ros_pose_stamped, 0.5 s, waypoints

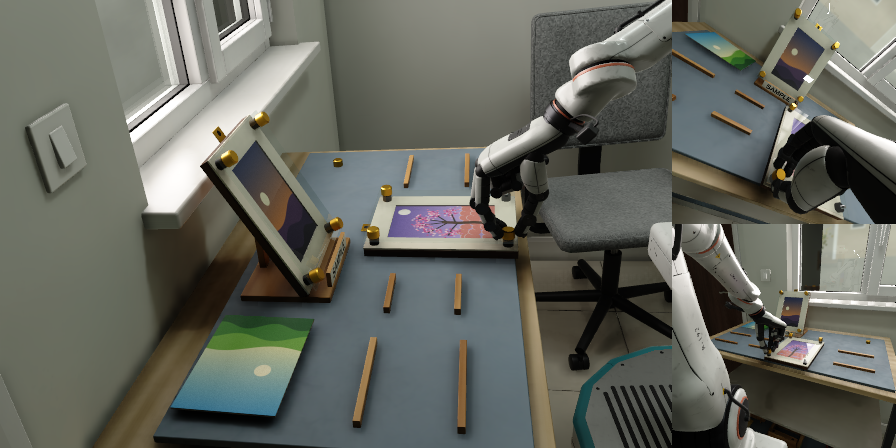R 489 88 68, -2 1 -100, 96 -26 -2, 14, tips 21 49 176, 33 85 177, 9 82 178, -15 61 80, -31 59 72. Base. Camera 647 1109 632, 12 -88 -47, -99 -8 -10
pose: {position: {x: 0.4889, y: 0.0882, z: 0.0684}, orientation: {x: -0.794, y: -0.607, z: 0.004, w: 0.011}}
gripper: {position: 0.0138}
thumb: {thumb_x: 0.0209, thumb_y: 0.0486, thumb_z: 0.1759}
index: {index_x: 0.0332, index_y: 0.0849, index_z: 0.1775}
middle: {middle_x: 0.0086, middle_y: 0.0825, middle_z: 0.1777}
ring: {ring_x: -0.0147, ring_y: 0.0608, ring_z: 0.0798}
little: {little_x: -0.0311, little_y: 0.0590, little_z: 0.0723}
base: {forward: 0.0000, left: 0.0000, turn_left: 0.000}

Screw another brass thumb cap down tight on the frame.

pose: {position: {x: 0.4904, y: 0.0901, z: 0.0690}, orientation: {x: -0.975, y: -0.220, z: -0.001, w: 0.010}}
gripper: {position: 0.0003}
thumb: {thumb_x: 0.0230, thumb_y: 0.0590, thumb_z: 0.1730}
index: {index_x: 0.0322, index_y: 0.0799, index_z: 0.1760}
middle: {middle_x: 0.0085, middle_y: 0.0774, middle_z: 0.1757}
ring: {ring_x: -0.0150, ring_y: 0.0613, ring_z: 0.0795}
little: {little_x: -0.0304, little_y: 0.0589, little_z: 0.0723}
base: {forward: 0.0001, left: 0.0001, turn_left: 0.000}
